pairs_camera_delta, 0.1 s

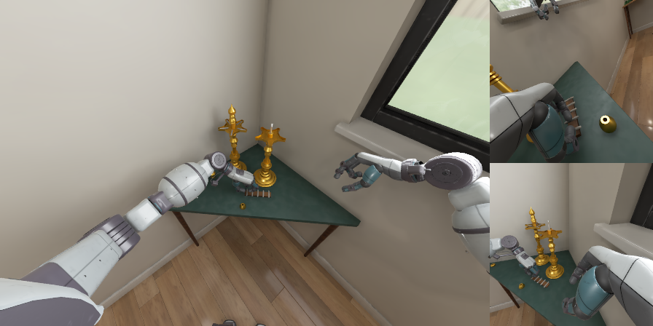R 347 64 611, -50 62 60, -13 -74 66, 19, tips 22 30 153, 23 85 154, 9 54 92. L 11 148 908, 15 68 71, -99 9 12, 2, tips 24 -42 133, 27 -75 136, 9 -54 93. Base. Head 6 48. Camera 804, 0 -67 -74

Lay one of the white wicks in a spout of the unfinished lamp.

R: position x=+0 y=+0 z=+0 grip=+1 thumb thumb_x=+0 thumb_y=+0 thumb_z=+0 index index_x=+0 index_y=+0 index_z=+0 middle middle_x=+0 middle_y=+0 middle_z=-1 | L: position x=+0 y=+11 z=+3 rotation rx=+0.0 ry=+0.3 rz=+0.4 grip=+1 thumb thumb_x=+0 thumb_y=+0 thumb_z=+0 index index_x=+0 index_y=+0 index_z=+0 middle middle_x=-1 middle_y=+0 middle_z=+0 | base forward=+0 left=+0 turn_left=+0.0 | head pan=-0.1 tilt=+0.0
